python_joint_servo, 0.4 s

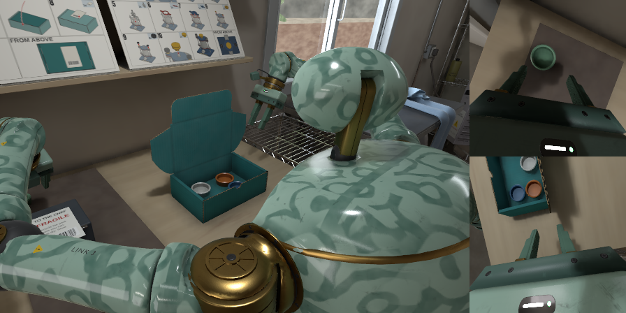R joints 128 53 -101 81 -85 104 -94, 574 -271 156, 0 48 -88, 100 0 0, 36. L joints 100 43 -70 65 92 -91 57, 738 378 72, 49 7 -87, 16 -99 1, 79. Torso joints 196. Base. Camera -55 407 521, 65 -60 -47, -66 -75 5
right.servo_j([2.234, 0.932, -1.762, 1.414, -1.487, 1.809, -1.645])
right.gripper.move(0.036)
left.servo_j([1.741, 0.744, -1.228, 1.128, 1.613, -1.597, 0.994])
left.gripper.move(0.079)
torso.move(0.196)
base.move(0.000, 0.000, 0.000)

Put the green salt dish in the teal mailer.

right.servo_j([2.233, 0.931, -1.762, 1.411, -1.487, 1.810, -1.647])
left.servo_j([1.734, 0.702, -1.213, 0.997, 1.578, -1.537, 0.893])
